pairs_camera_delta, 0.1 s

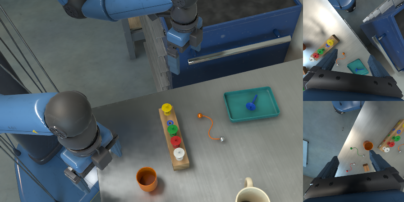R -112 147 717, 10 57 82, 61 -68 40, 94. L 97 -124 931, 10 57 82, 61 -68 40, 94. Base. Camera 1728, -10 -57 -82

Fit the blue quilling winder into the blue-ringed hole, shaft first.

R: position x=+0 y=-1 z=+0 | L: position x=+0 y=+0 z=+0 | base forward=+0 left=+8 turn_left=-1.0
